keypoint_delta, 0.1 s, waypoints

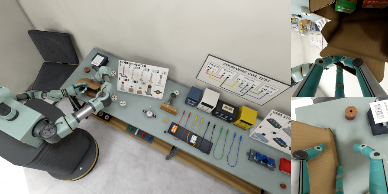R -365 1345 862, -45 85 26, 84 31 45, 80, tips 0 -48 147, 42 24 147, -41 24 146. L -422 1255 734, 88 12 46, -44 56 70, 0, tips 0 3 146, 3 -5 145, -12 -6 147. Base. Camera 1442, 4 89 46, 100 -5 0

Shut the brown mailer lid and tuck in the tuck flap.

R499501501497499498505501501t500500500i500500500m500500500 L500515500483498537519452465t500468474i467523463m539522461 B500501500
